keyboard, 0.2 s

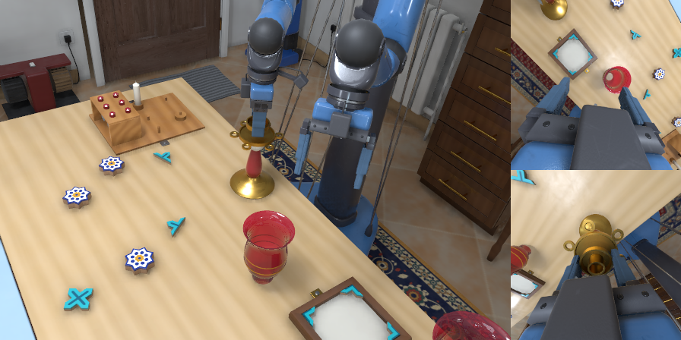R 54 647 940, 0 100 0, -2 0 100, 56. L 167 529 630, -10 94 -33, -96 0 28, 94. Base. Camera 843, 5 64 76, 100 -7 0

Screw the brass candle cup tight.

R> e24 x8
